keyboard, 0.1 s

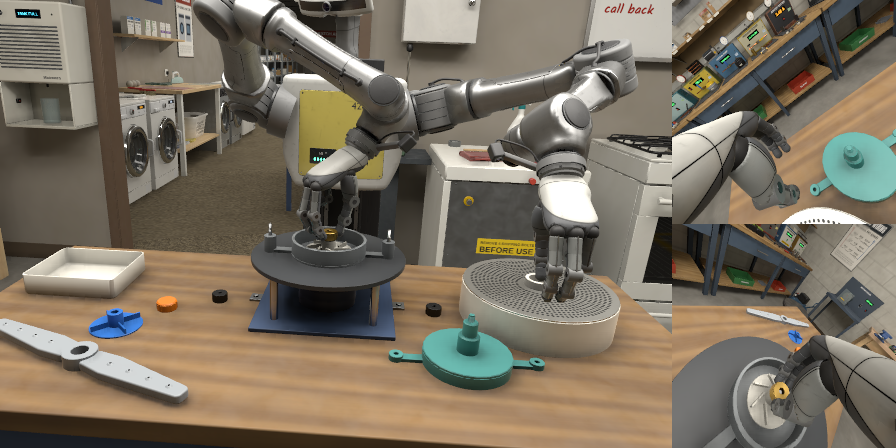R -2 283 833, 0 100 1, -92 1 -40, 19, tips 15 31 134, 26 67 135, 7 67 135, -12 46 60. L 308 283 644, 0 100 0, 6 0 100, 49, tips 13 -18 134, 26 -83 136, 7 -84 136, -11 -44 71. Base. Camera 1245, 1 31 95, 100 -4 0

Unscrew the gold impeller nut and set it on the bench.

R> r1 q11 x14 thumb -1 1 0
